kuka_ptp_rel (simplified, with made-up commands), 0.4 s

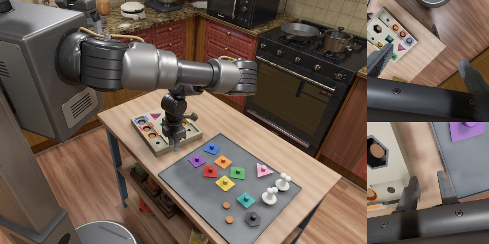R joints 70 47 -111 120 -64 -30 13, 347 -301 70, 0 0 -100, -57 -82 0, 32. L joints 136 5 -92 125 -61 37 -141, 315 15 490, 0 0 -100, 0 100 0, 110. Torso joints 913. Base. Camera -353 -615 832, 72 28 -64, 38 -92 2

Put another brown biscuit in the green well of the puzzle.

R: PTP_REL {A1 -1.97, A2 16.67, A3 -2.61, A4 2.38, A5 8.84, A6 -0.84, A7 -18.21}
L: PTP_REL {A1 -0.02, A2 -0.16, A3 -0.01, A4 -0.08, A5 0.01, A6 -0.03, A7 0.05}
